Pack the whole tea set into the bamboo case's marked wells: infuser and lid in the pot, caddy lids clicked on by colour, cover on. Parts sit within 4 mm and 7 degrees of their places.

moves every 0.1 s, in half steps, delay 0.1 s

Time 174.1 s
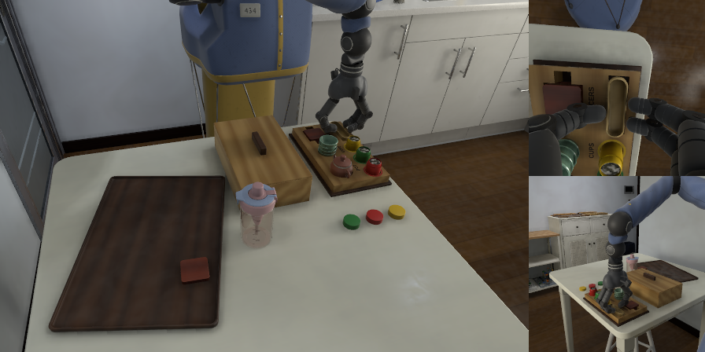C539 R562647497500600500595500531028t500474659i515524660m485525660e473517454

R493454491500498500500t500493500i500508500m500508500e475470507
R481438473500492500500t500488504i500513504m500513504e453458509
R465434453500488500500e430456508
R452440437500482500500t500493504e416466505
R446448426499478502500e412472503
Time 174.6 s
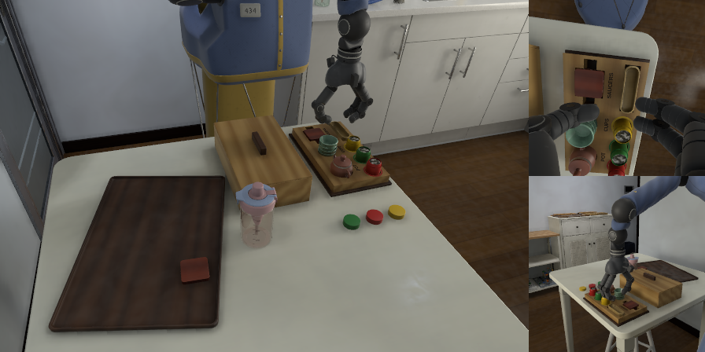C539 R553632485501600500591499541052t500462663i515537664m485537664e458506456

R444454421499476502500e414478504
R443462418499474502500e418482505
R441468418497472501500e422484507
R441472418497472501500e425488508
R441474418497470501500e430492508
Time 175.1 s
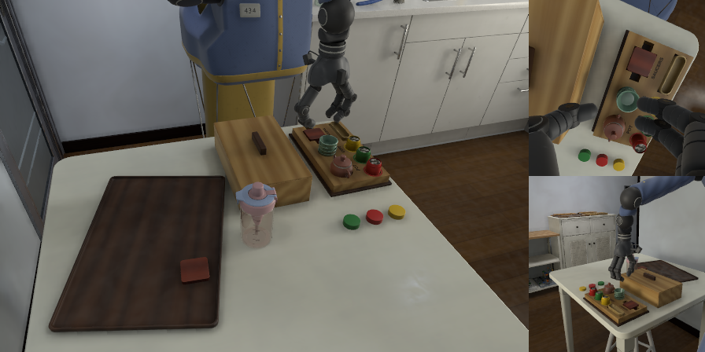C539 R539624465501600500579499561053t500461663i515537664m485537664e436501458

R440476415499468502500e433494510
R440478415499468502500e440494510
R440480415497468501500e443494512
R439482417497466501500e450494512
R437482416497466501500e455496510
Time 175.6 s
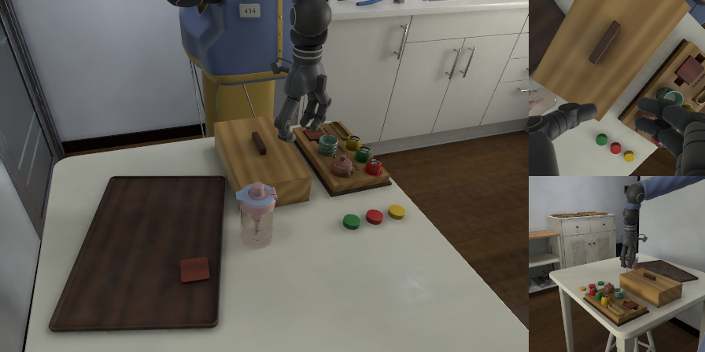C539 R522619442501600501557499582053t500461663i515537664m485537664e419499461

R438482414497466501500e459498509
R440484415497466501500e467498508
R440486415497466501500e473498508
R440484415497468501500e477498508
R439488417497468501500e483500506
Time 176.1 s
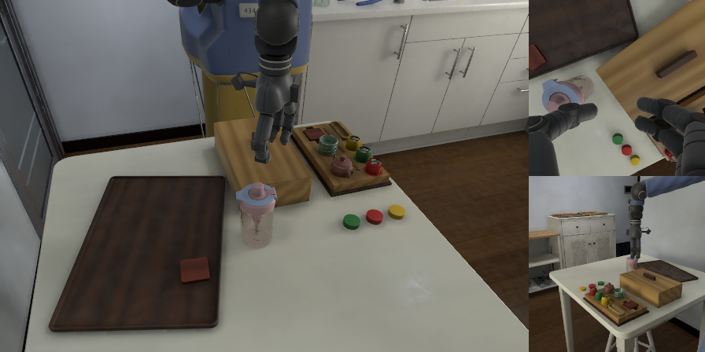C539 R504615416501600501527499596053t500461663i515537664m485537664e410498464

R437490416497468501500
R438492414497468501500
R438496414497468501500e491520490
R440500415497470501500e492532484
R439508417497472501500e499532482
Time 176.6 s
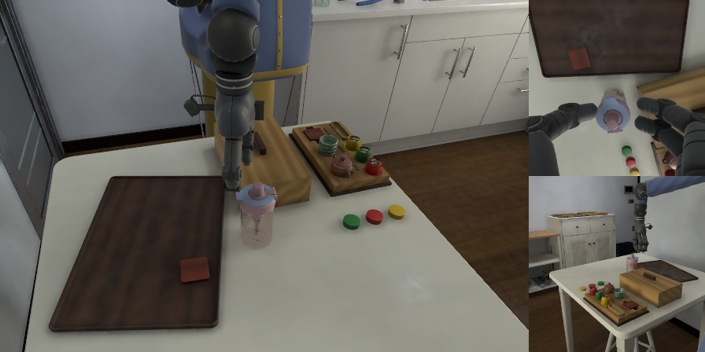C539 R487615392501600501498499600053t500461663i515537664m485537664e406501464

R440520419497474501500e509528482
R447536424497478501500e506544474
R452556433497482501500e501564466
R460578449497486501500e501568466
R475592466497490501500e496576468
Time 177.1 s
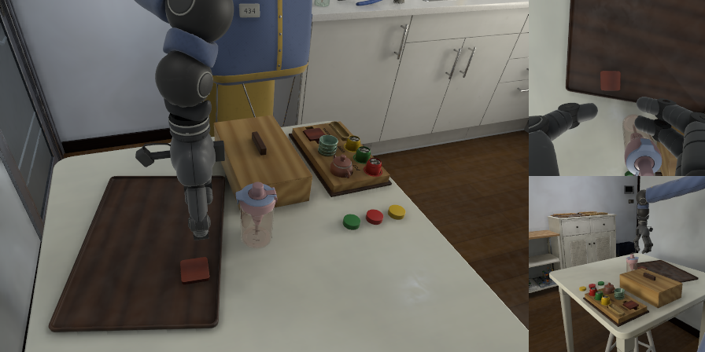C539 R473630374501600501480499598053t500461663i515537664m485537664e406512458

R488590482497494501500e493582469
R496580494
R500562500
R501540503
R502520505
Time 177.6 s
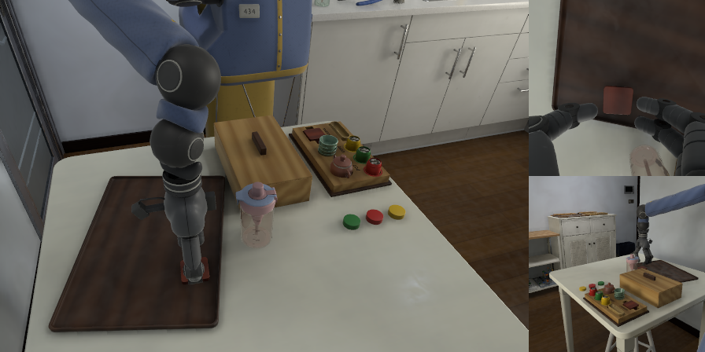C539 R472648372500600501478499598053t500461663i515537664m485537664e405526453

R503506503
R501498503
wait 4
R503496503
R503494503
hold
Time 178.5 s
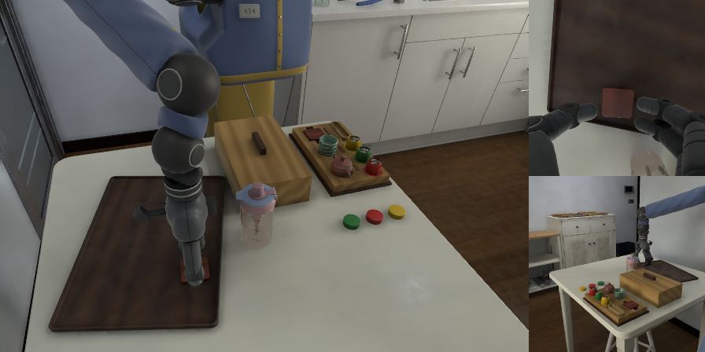C539 R472648372500600500478500598053t500461663i515537664m485537664e405526453

hold
hold
R500506504
R500514504e497530490
R500522504e494542489
R500526504499502502500e497538490
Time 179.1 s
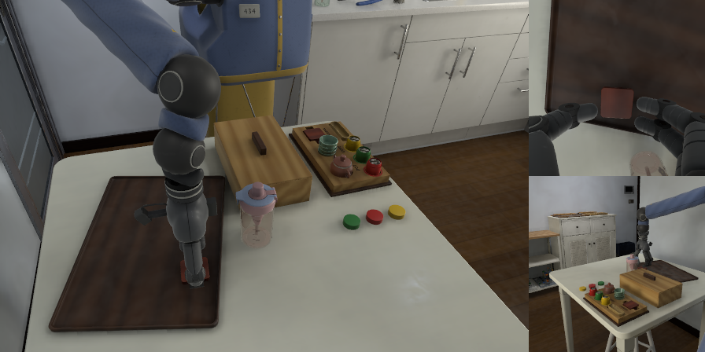C539 R472650373500600500478500598053t500461663i515537664m485537664e403530452

R501520503
R501512503
hold
hold
hold
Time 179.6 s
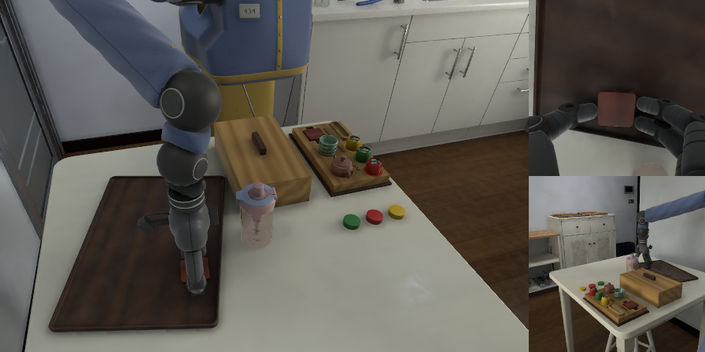C539 R472655373500600500479500598053t500461663i515537664m485537664e403533451

Rt500505495i500495496m500495496
hold
hold
Rt500497503i500501500m500501500
Rt500498504i500501501m500500501
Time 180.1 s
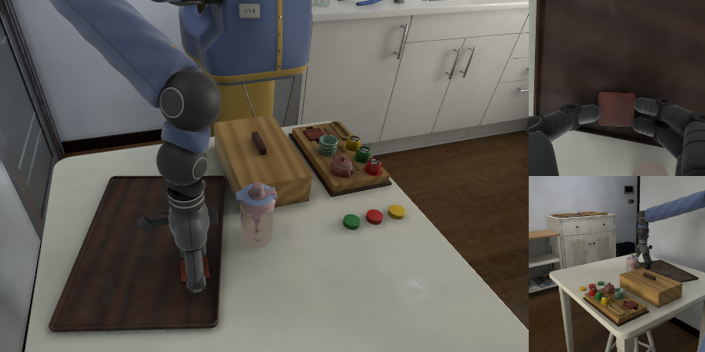C539 R472655373500600500479500598045t500465659i515533661m485533661e403533451

Rt500500502i500500501
Rt500504498i500498498m500497498
hold
Ri500498498
Rt500502497i500498499m500498499
R501498503
Rt500503498i500497500m500497499
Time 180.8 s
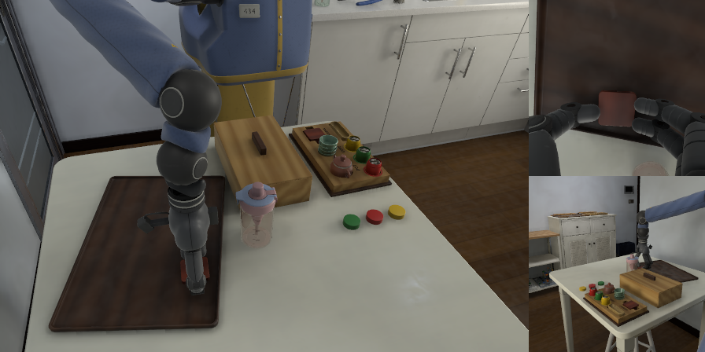C539 R472655373500600500479500598045t500465659i515533660m485533660e403533451

R501494503
R501480503
R501460503t500504499i500496499m500496499
R504436506
R506416511500498500500
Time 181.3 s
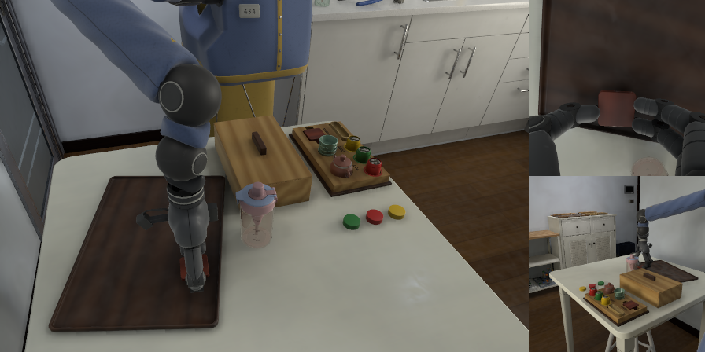C539 R472649373500600500479500598045t500465659i515532660m485532660e403530452

R510402517500494500500e500452515
R515396526500492500500e501448518
R523400539500488500500e501450518
R531408551502484501500e501454520
R538422565502480501500e502452520
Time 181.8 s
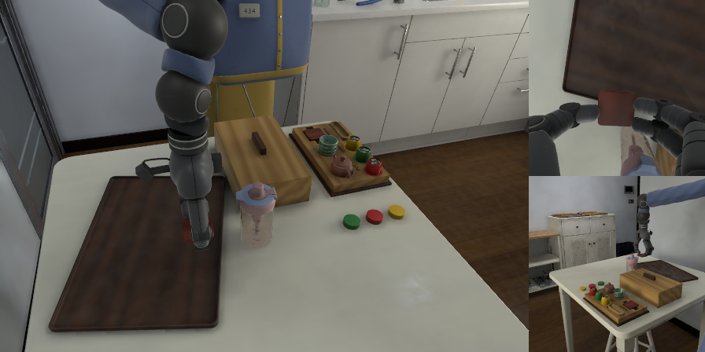C539 R476624380500600499471501596045t500464659i515532660m485532660e401515458

R546436577502474501500e509440525
R552454586502468501500e510446523
R554470591500464500500e508460518
R554486591500464500500
R552496590502464501500
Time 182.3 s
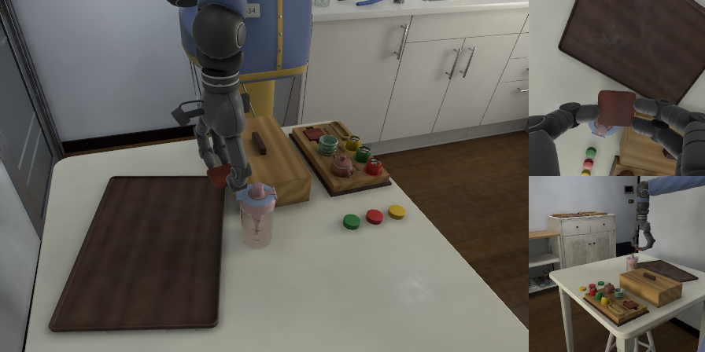C539 R490612403500600499444501583045t500464659i515532660m485532660e401502464

R552506586503462499500
R552512586503462499500
R550514585502464501500
R550514585500464500500e520494498
R550514583501462498500e520494498
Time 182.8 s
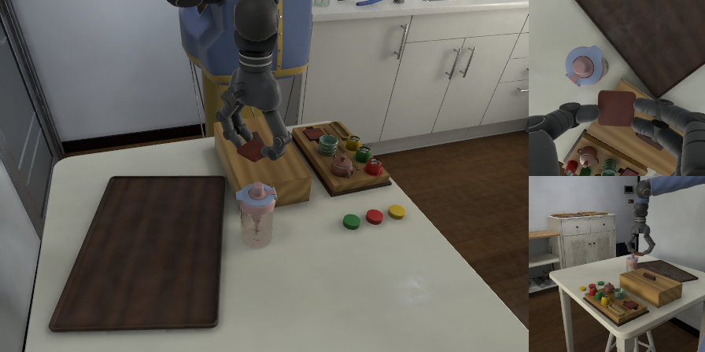C539 R503615425500600499419500559045t500464659i515532660m485532660e405500465

R549514582503462499500e524496495
R549516582503462499500e526504489
R549516582502464501500e526516483
R549516582500464500500e528514483
R548514584501464498500e534504490
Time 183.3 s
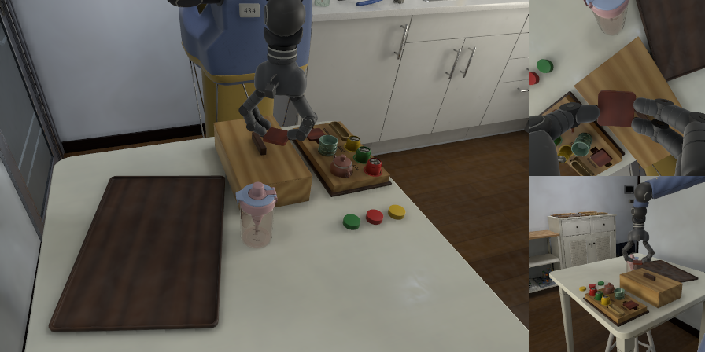C539 R515620445500600499405500531045t500464659i515532660m485532660e414500462

R549514587501462498500e542498491
R551516588503462499500e549500490
R554516589502464501500e560500490
R554518591500464500500e561500493
R553518593501466498500e565502494
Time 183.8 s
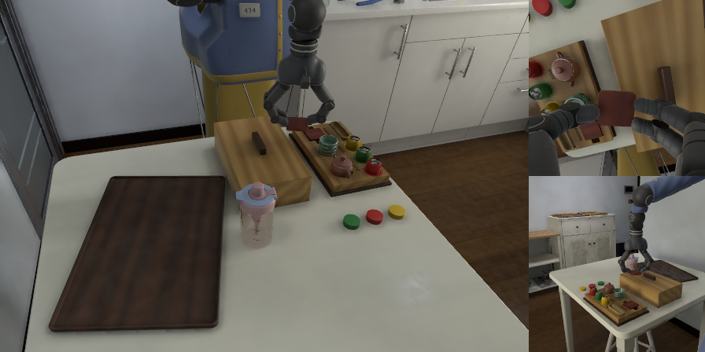C539 R529625470500600499400499493045t500464659i515532660m485532660e429497461

R553522593503468499500i500496498e570504492
R551536588503472499500
R545552576501476498500
R530560553501484498500
R516560530500492500500
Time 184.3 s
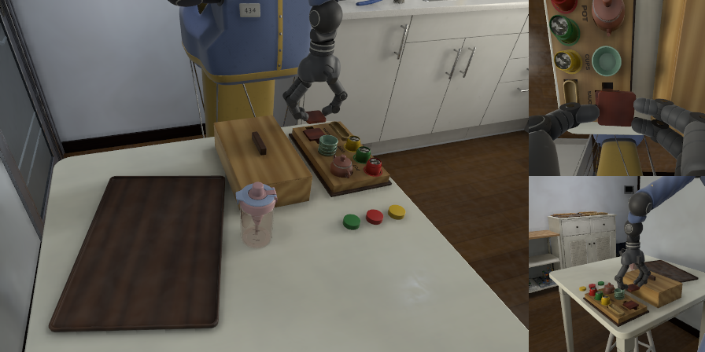C539 R541637491500600500405500470045t500464659i515532660m485532660e450502458

R505548513500496500500e522534483
R502532505e509524489
R501512503e499514493
R501502503e495506496
Re494502498
